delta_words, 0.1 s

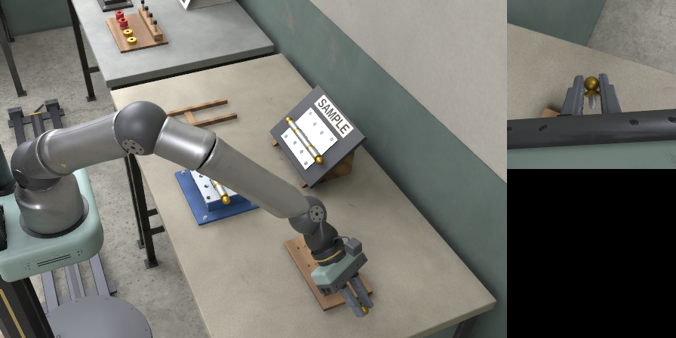R 228 990 668, 52 71 -48, -68 0 -73, 18. Base. Camera 1037, 0 68 74, 100 -1 0

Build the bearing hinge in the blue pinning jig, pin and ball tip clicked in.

R left 15 up 29 away 22 ccw 7 close 18 B500500500
